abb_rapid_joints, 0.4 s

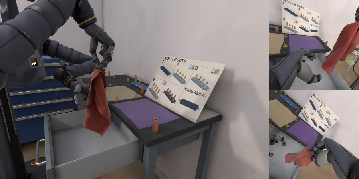R joints 74 61 -38 118 85 -102 28, 455 -267 1063, -13 -5 -99, 92 37 -14, 0, tips 15 41 123, 24 53 125, 6 46 124, -10 43 56, -22 42 51. L joints 68 12 -105 128 -1 -86 156, 378 -140 873, 20 -79 -58, -97 -24 0, 60, tips 15 -10 125, 23 -84 126, 6 -84 125, -10 -40 66, -21 -39 59. Torso joints 614. Base. Camera 496 -831 1147, 15 94 -30, 99 -14 3
T_ROB_R: MoveAbsJ [73.7,60.5,-37.9,117.8,84.9,-102.1,28.1], vmax, fine, tool0;
T_ROB_R: g_MoveTo 0.0;
T_ROB_R: Set_thumb [15.4,40.9,123.5];
T_ROB_R: Set_index [23.7,52.8,124.8];
T_ROB_R: Set_middle [5.9,45.9,124.2];
T_ROB_R: Set_ring [-10.2,43.1,56.1];
T_ROB_R: Set_little [-22.1,42.0,51.0];
T_ROB_L: MoveAbsJ [68.4,12.2,-104.7,128.4,-0.9,-86.0,156.0], vmax, fine, tool0;
T_ROB_L: g_MoveTo 59.6;
T_ROB_L: Set_thumb [14.8,-9.7,124.7];
T_ROB_L: Set_index [23.4,-84.4,125.7];
T_ROB_L: Set_middle [6.1,-84.3,125.1];
T_ROB_L: Set_ring [-9.7,-40.0,66.0];
T_ROB_L: Set_little [-21.2,-39.1,59.3];
Set_torso [614.0];
Set_base [0.0,0.0,0.0];

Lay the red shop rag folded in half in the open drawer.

T_ROB_R: MoveAbsJ [73.5,60.6,-37.9,117.9,84.9,-102.0,28.1], vmax, fine, tool0;
T_ROB_R: Set_thumb [16.8,52.7,119.0];
T_ROB_R: Set_index [22.4,47.1,122.2];
T_ROB_R: Set_middle [5.4,41.4,121.7];
T_ROB_R: Set_ring [-10.6,42.7,55.9];
T_ROB_R: Set_little [-21.7,42.0,51.0];
T_ROB_L: MoveAbsJ [61.5,10.5,-98.9,121.6,-3.0,-80.3,147.8], vmax, fine, tool0;
T_ROB_L: g_MoveTo 59.9;
T_ROB_L: Set_thumb [14.9,-9.5,124.6];
T_ROB_L: Set_index [23.4,-84.6,125.7];
T_ROB_L: Set_middle [6.0,-84.4,125.1];
T_ROB_L: Set_ring [-9.8,-40.1,65.7];
T_ROB_L: Set_little [-21.0,-39.1,59.3];
Set_torso [614.9];
